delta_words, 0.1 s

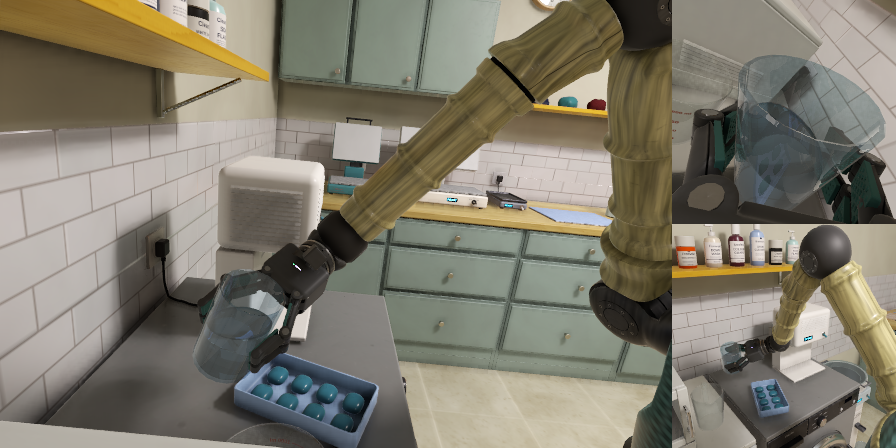R -106 282 446, -58 39 -71, -80 -39 45, 82. Camera 489, 3 27 96, 100 -10 0

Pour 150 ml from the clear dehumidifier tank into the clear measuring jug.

R left 17 up 4 near 20 tipaway 1 cw 1 tipleft 2 close 6
